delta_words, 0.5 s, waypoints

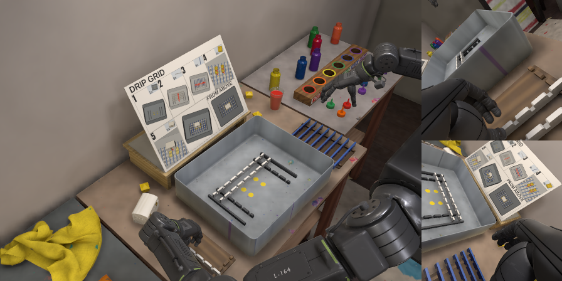R 420 820 1020, 0 100 0, -97 0 25, 81, tips 13 -10 103, 18 89 104, 3 90 105, -11 90 102, -24 88 86. L -54 1008 603, 0 100 0, -67 0 -74, 14, tips 13 -26 105, 20 -53 105, 5 -53 105, -8 -34 55, -18 -33 50. Base. Camera 1060, 0 70 71, 100 0 0

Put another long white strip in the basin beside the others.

R right 0t500500500i500500500r500500500l500500500 L right 1 down 27t499500500i500500500m500499500r500500500l500500500 B500500500
